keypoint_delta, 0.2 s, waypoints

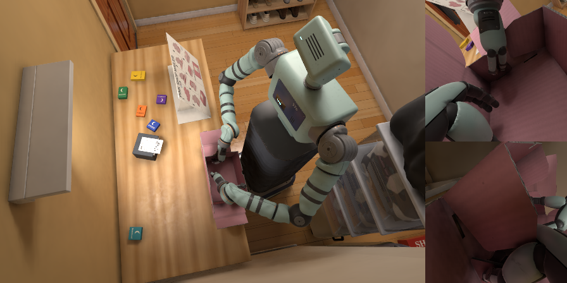R -21 1273 419, -57 82 2, 9 9 -99, 0, tips 11 30 104, 17 39 104, 2 41 104. L 3 1262 295, -3 100 3, 57 4 -82, 66, tips 13 -1 105, 17 -78 106, 3 -82 106. Base. Camera 1300, -2 93 38, 100 2 0

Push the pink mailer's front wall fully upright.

R498508500501500502501500502t506531484i498481488m502492496 L516444495488502524494496491t499492499i500504500m500511500 B500500500
